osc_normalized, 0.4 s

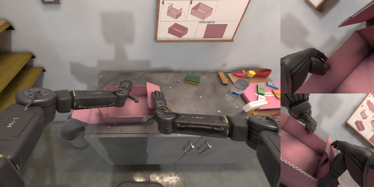R 499 -58 899, 36 11 -93, 93 1 36, 81, tips 12 -31 89, 18 109 90, 3 110 91, -11 111 87, -26 106 69. L 632 78 877, 40 -4 -91, -91 10 -41, 0, tips 13 -43 100, 18 -54 103, 3 -48 108, -10 -50 102, -23 -53 92. Base. Head 2 51. Camera 122 1 1468, 63 2 -78, 3 -100 0

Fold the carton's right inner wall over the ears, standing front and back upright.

[0.035, -0.006, 0.002, -0.019, 0.018, -0.002, -1.00, 0.008, -0.001, -0.002, -0.001, 0.001, -0.007, 0.000, 0.000, 0.000, 0.000, 0.000, 0.000, 0.000, 0.000, 0.000, -0.002, 0.001, 0.002, 0.000, 0.000, 0.000, 1.00, 0.000, 0.000, 0.000, 0.000, 0.000, 0.000, 0.000, 0.000, 0.000, 0.000, 0.000, 0.000, 0.000, 0.000, 0.000, 0.000, 0.000, 0.000, 0.000, 0.000]
